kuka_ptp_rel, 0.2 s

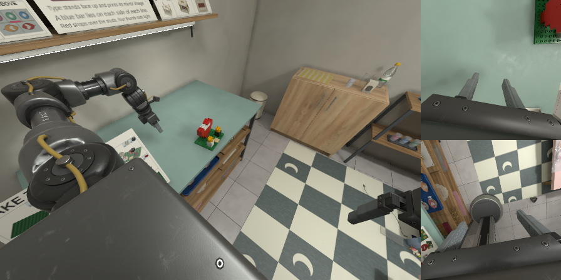R joints 125 30 -86 139 -78 36 -156, 346 -153 350, 0 0 -100, 0 -100 0, 110. L joints 90 94 -96 98 -72 1 -92, 365 659 116, 21 -7 -97, -10 -99 5, 52. Torso joints 746. Base. Head 40 47. Camera 111 76 643, 52 43 -74, 64 -77 1

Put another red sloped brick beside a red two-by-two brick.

R: PTP_REL {A1 -0.12, A2 -0.10, A3 0.01, A4 0.24, A5 0.12, A6 -0.19, A7 0.35}
L: PTP_REL {A1 4.13, A2 7.54, A3 -4.75, A4 1.89, A5 0.13, A6 -0.10, A7 -9.46}
SET_torso({t1 1.5})
